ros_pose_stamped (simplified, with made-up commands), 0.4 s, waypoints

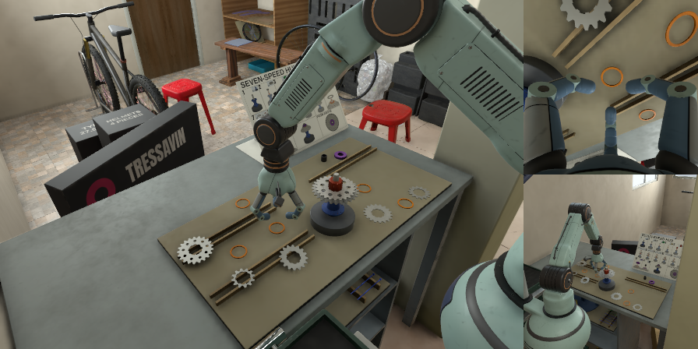R 508 132 882, 0 0 -100, 92 38 0, 47, tips 0 -32 133, 27 16 133, -27 16 133. Base. Camera -4 570 1490, 65 -50 -58, -63 -77 -4
pose: {position: {x: 0.5083, y: 0.1321, z: 0.8823}, orientation: {x: -0.555, y: -0.832, z: -0.001, w: 0.001}}
gripper: {position: 0.0469}
thumb: {thumb_x: 0.0000, thumb_y: -0.0318, thumb_z: 0.1328}
index: {index_x: 0.0273, index_y: 0.0157, index_z: 0.1326}
middle: {middle_x: -0.0269, middle_y: 0.0155, middle_z: 0.1326}
base: {forward: 0.0000, left: 0.0000, turn_left: 0.000}

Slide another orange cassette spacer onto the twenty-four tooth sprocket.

pose: {position: {x: 0.5093, y: 0.1343, z: 0.8312}, orientation: {x: -0.557, y: -0.830, z: -0.003, w: 0.000}}
gripper: {position: 0.0466}
thumb: {thumb_x: 0.0000, thumb_y: -0.0318, thumb_z: 0.1324}
index: {index_x: 0.0273, index_y: 0.0158, index_z: 0.1332}
middle: {middle_x: -0.0272, middle_y: 0.0160, middle_z: 0.1325}
